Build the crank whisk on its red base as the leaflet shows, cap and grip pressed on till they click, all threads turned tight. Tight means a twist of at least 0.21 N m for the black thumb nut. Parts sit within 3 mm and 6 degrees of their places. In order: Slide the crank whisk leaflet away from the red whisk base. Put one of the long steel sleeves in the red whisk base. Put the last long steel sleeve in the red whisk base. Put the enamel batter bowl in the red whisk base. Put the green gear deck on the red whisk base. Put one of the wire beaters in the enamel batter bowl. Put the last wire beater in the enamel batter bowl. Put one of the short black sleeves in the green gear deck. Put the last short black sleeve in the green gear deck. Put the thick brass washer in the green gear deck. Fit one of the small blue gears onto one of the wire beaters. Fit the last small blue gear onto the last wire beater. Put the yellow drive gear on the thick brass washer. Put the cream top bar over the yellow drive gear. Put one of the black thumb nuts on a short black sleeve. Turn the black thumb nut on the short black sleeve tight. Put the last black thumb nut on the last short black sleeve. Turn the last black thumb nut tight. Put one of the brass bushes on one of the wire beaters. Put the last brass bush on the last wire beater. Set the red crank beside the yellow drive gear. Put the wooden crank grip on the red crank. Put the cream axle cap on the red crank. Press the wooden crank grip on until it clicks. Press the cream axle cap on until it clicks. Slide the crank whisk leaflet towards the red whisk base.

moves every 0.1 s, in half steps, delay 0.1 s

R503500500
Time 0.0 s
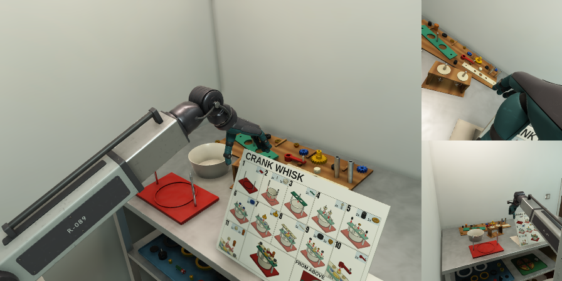C528 R506649509500600500584500554093t515490622i521603619m504605623r487605619l472601598e467606475

R501494498
R501482498e500482500
R503466500e500466503
R503454500e502454501
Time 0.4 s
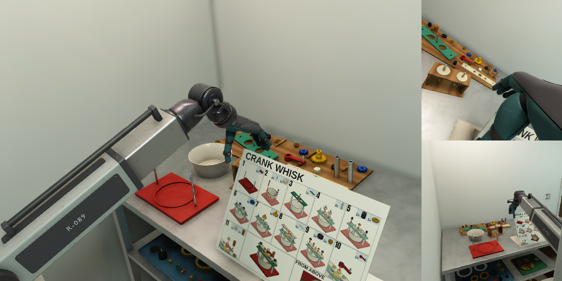C528 R506646509500600500584500554093t515490622i521603619m504605623r487605619l472601598e467604475

R501446498e500448500
R501446498e500448500
R503454500e500454503
R503458500e500456500
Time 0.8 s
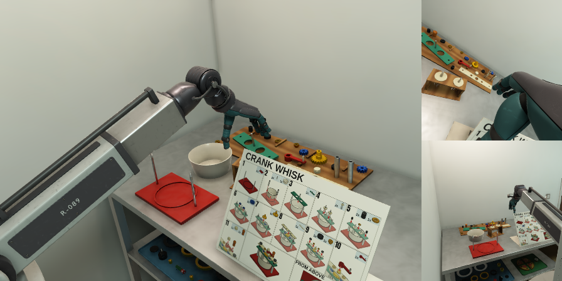C528 R506635509500600500584500554093t515490622i521603619m504605623r487605619l472601598e467594475

R503460500e500458500
R501468498e500466500
R501484498
hold
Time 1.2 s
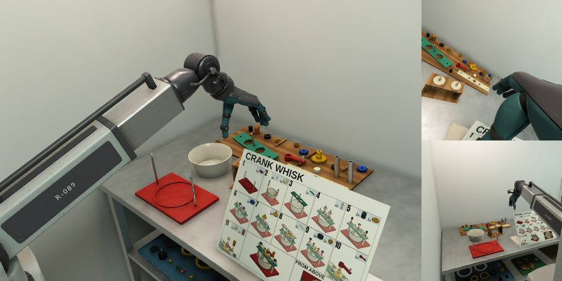C528 R506627509500600500584500554093t515490622i521603619m504605623r487605619l472601598e467585475

hold
hold
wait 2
Ri501500500r500496501
Rm501500500r500473503l501488505
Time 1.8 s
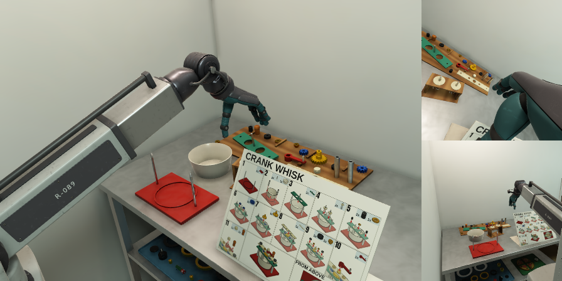C528 R506627509500600500584500554093t515490622i521603619m504605623r487605619l472601598e467585475

Ri502500500m502500500r501445491l504462505
Rm502500500r503437468l508440489
Rr504452457l509445471
Rr503478469l507466470
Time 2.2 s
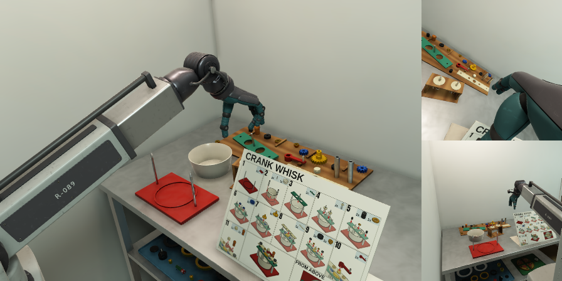C528 R506627509500600500584500554093t515490622i523603619m506605623r489545605l476554600e467584475

Rr501493484l504488478
Rr500499495
Rr500499496 B502499500
Rl501500498 B509496500
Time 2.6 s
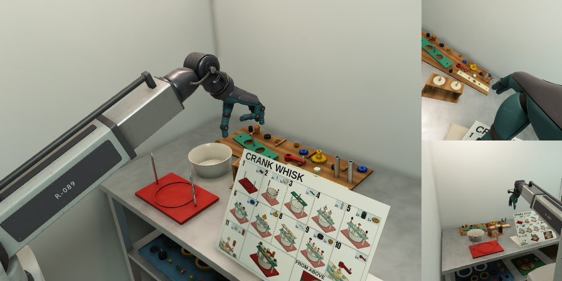C528 R506627509500600500584500554093t515490622i523603619m506605623r491532580l481533572e467584475

B519491500
B531486500
B541481500
B549477500
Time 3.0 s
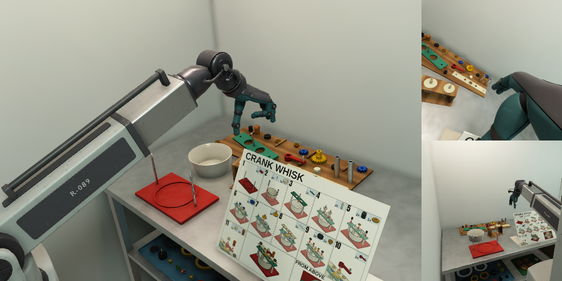C528 R517627510500600500584500554093t515490622i523603619m506605623r491532579l482533571e475585476

R503500500 B554475500
B558474500
B559473501
B556474501
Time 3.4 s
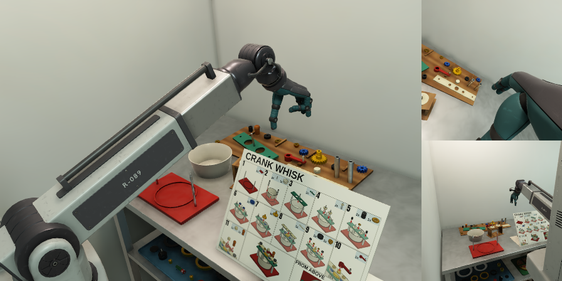C528 R543627514500600500584500554093t515490622i523603619m506605623r491532579l482533571e500584480

B552476500
B545479500
B536483500
B525488500
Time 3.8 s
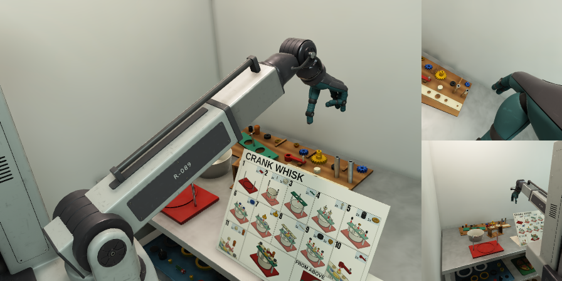C528 R566627518500600500584500555093t515490622i523603619m506605623r491532579l482533571e524584484

B514494500
hold
hold
hold
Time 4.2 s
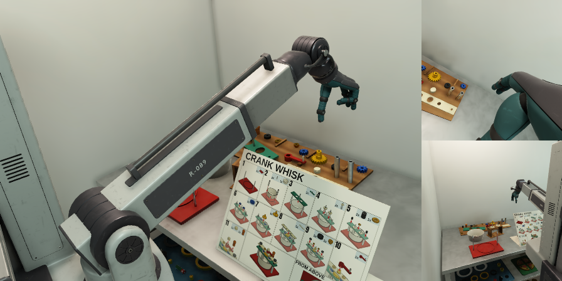C528 R571627518500600500584500555093t515490622i523603619m506605623r491532579l482533571e532584485

hold
hold
R496504483497498503500t500504500i500497501m500497500
R487506466495496509500t500507500i500494502m500493500
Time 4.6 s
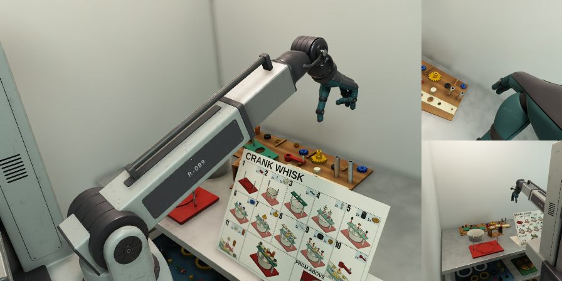C528 R571627518500600500584500555093t515490622i523603619m506605623r491532579l482533571e531584485

R478508448491494514500t500510500i500491503m500490500
R472510433488492518500t500511500i500492502m500489500
R467512424485492521500t500511500i500491502m500489500
R465514420485492521500t500511500i500491501m500489500
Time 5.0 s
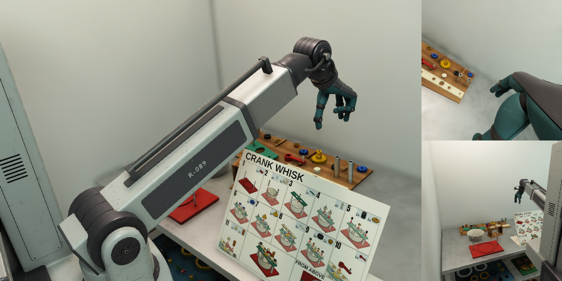C528 R565629506490599493580513558078t515501622i523594622m506594623r491532579l482533571e531584478

R465516420483490520500t500510500i500490501m500488500
R465514420482490522500t500508500i500490500m500488500
R465514420482490522500t500506500i500489500m500488500
R465514420483490520500t500505500i500489500m500495500
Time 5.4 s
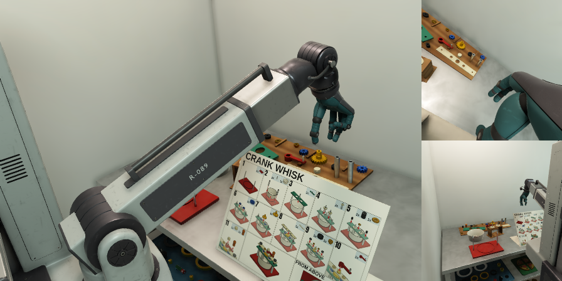C528 R557632488476595480573531561053t515513622i523582623m506580623r491532579l482533571e531584467

R469514428485492519500t500505500i500494500m500495500
R474512440486494517500t500506500i500496500
R485508459488494511500t500502499i500497500m500495499r500500499
R492504475492496506500t502521494i499487498m500486496r500499496l501499497
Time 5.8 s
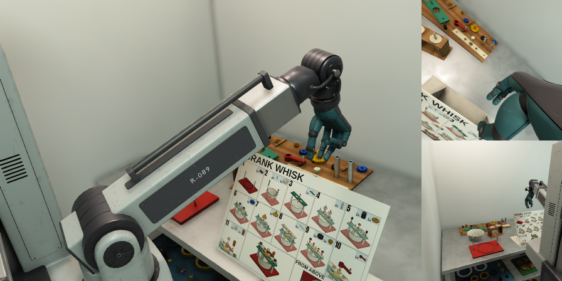C528 R550634473467589470565545561040t515519622i523574623m506573623r491532579l482533571e530585459

R496502489t500498500i501500500m501500500r500500499l501500500
Rt499499501i501503500m500504501
Rt499493502m500508502
R503500500
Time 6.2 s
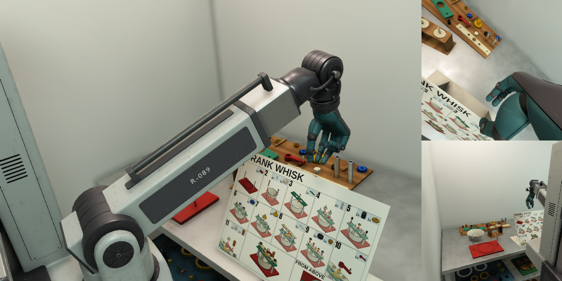C528 R549635471465588467564548561034t515522622i524572623m506571623r491531578l482532570e530586457

Rl500500501
hold
R503500500
R506500499
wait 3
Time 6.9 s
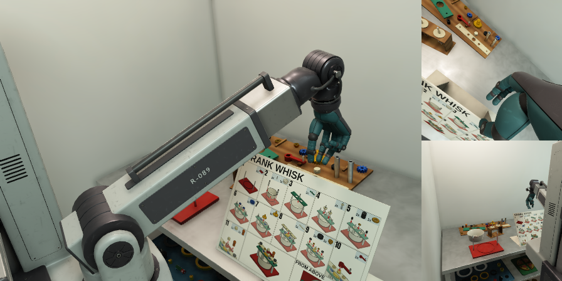C528 R549635471465588467564548561036t515522622i524573623m506573623r491532578l481532570e531586457

R494514492
R486526486
R481538482
R481544482
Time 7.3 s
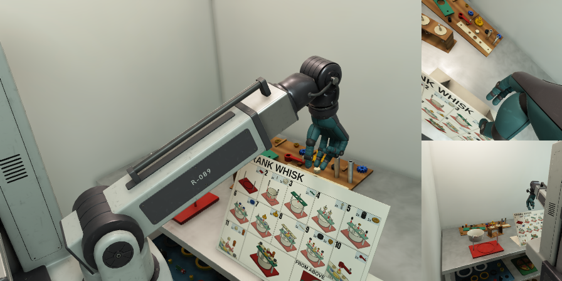C528 R547638469465588467564548561036t515522622i524573623m506573623r491532578l481532570e529588456

R486538486
R492524491
R498512496
hold
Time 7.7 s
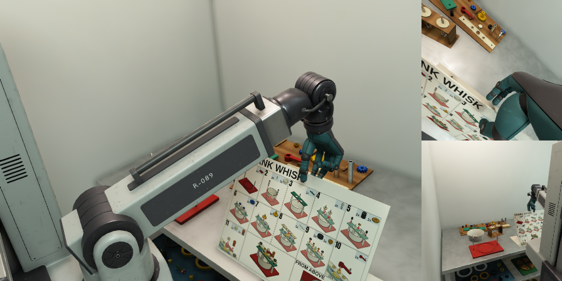C528 R544645466465588467564548560036t515522622i524573623m506573623r491532578l481532570e525595453

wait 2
Rt500503500i500498500m500497500
Rt500504500i500497500m500495500
hold
Rt500503500i500497500m500495500
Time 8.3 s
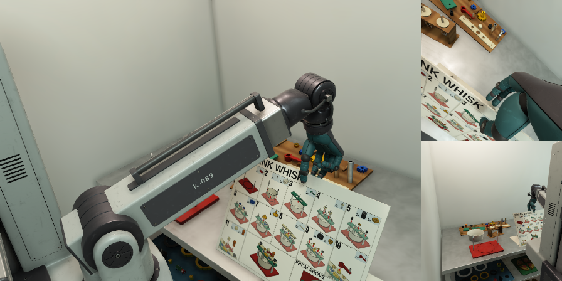C528 R544645466465588467564548561030t515525622i524571623m506570623r491532578l481532570e525595453

Rt500503500i500497500m500495500
Ri500497500m500495500
Rt500503500i500497500m500495500
Rt499503500i500497500m500495500
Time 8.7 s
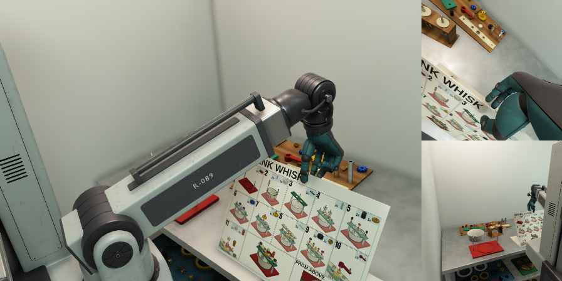C528 R544645466465588467564548561023t516528622i524568623m506564623r491532578l481532570e525595453

Rt499503500i500497500m500495500
Rt500503500i500497500m500495500
Rt500504500i500497500m500495500
Ri500497500m500495500
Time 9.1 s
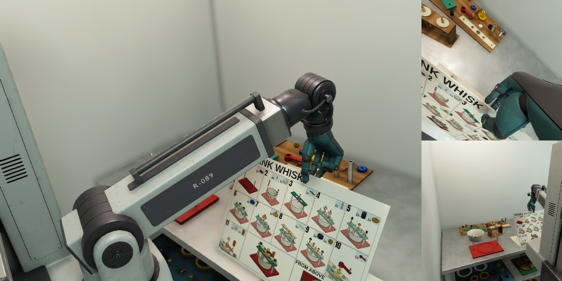C528 R544645466465588467564548561015t515531622i524564623m506558623r491532578l481532570e525595453

Rt500504500i500496500m500495500
Rt500504500m500495500
Rt500504500i500496499m500497500
Rt500504500i500496499m500499500
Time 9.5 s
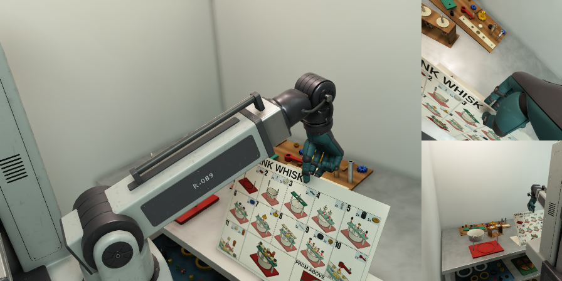C528 R544645466465588467564548561006t515536622i524560622m506553623r491532578l481532570e525595453

Rt500499500i500496499
Ri500501500m500500499
hold
hold
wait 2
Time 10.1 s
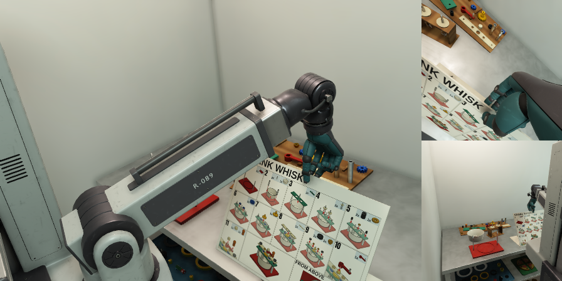C528 R544645466465588467564548561006t515535622i524559622m506553623r491532578l481532570e525595453

Rt501509497i499501500m500496498r500499499l501500499
Rt502519493i498496499m499491496r500499496l502499497
Rt503526488i498491497m499487493l502499496
Rt503523489r500499496l502499496
R503500500t503521490m500485492r500499496l502500496
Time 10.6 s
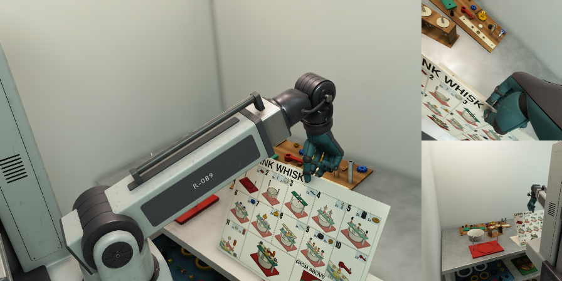C528 R544645466465588467564548561000t514541620i522555621m503553623r491531575l482531567e525595453

Rm503484491r500499496l501500496
Rr500499496l501499496
Ri499496499r500499496l501499496
Rr500499496l501500496
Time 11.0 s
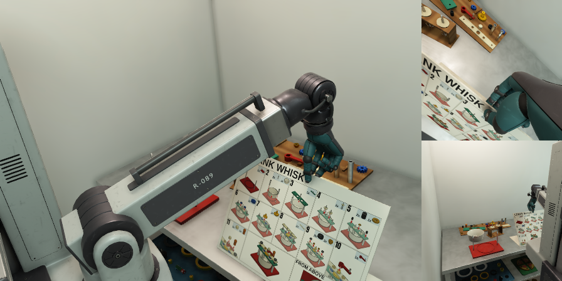C528 R544645466465588467563548561000t515541621i523554620m505553623r492529571l483530562e525595453

R505500497
R513498490r500499496
R522496479r500500496l500501498
R533496470
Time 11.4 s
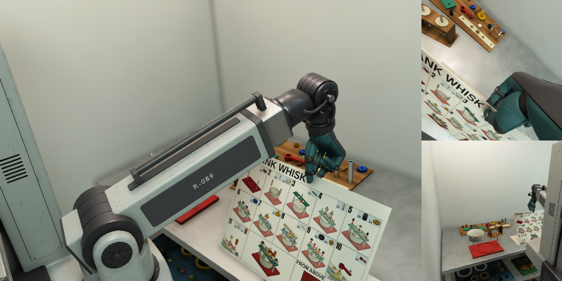C528 R545645465465588467563548561000t515541621i522555621m506553623r492528568l484531558e526595452

R540498461
R549498453i499495498r500500497
R553498448
R555498449
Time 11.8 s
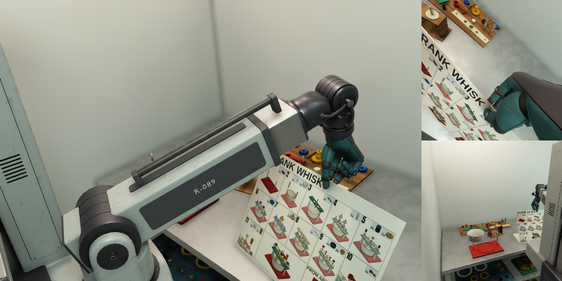C528 R554645456465588467564548561000t516542620i522556621m506553623r492529565l483531557e533594446

R553498451t501519490i500493498r500500498
R551500451
R544500456
R536502465
